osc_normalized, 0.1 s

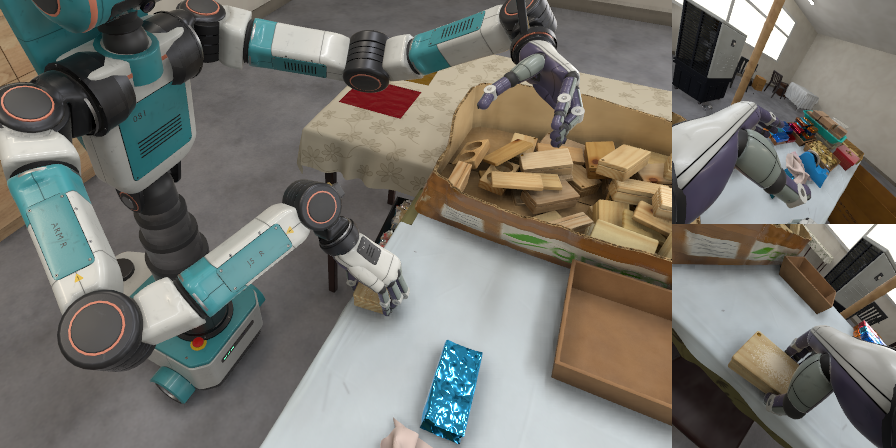R 585 -43 23, 0 0 -100, 99 17 0, 51, tips 16 13 122, 21 79 123, 4 79 122, -13 78 120, -28 78 107. L 717 103 337, -26 -90 -34, -95 30 -7, 91, tips 15 6 122, 21 -100 120, 4 -101 122, -12 -102 119, -28 -99 100. Camera 753 -488 673, -34 61 -71, 88 48 -1

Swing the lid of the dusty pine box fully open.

[0.034, -0.002, 0.070, 0.033, -0.012, -0.014, 0.24, 0.000, 0.000, 0.000, 0.000, 0.000, 0.000, 0.000, 0.000, 0.000, 0.000, 0.000, 0.000, 0.000, 0.000, 0.000, 0.012, -0.014, 0.012, -0.064, 0.008, -0.006, -0.97, 0.000, 0.000, 0.000, 0.000, 0.000, 0.000, 0.000, 0.000, 0.000, 0.000, 0.000, 0.000, 0.000, 0.000, 0.000]
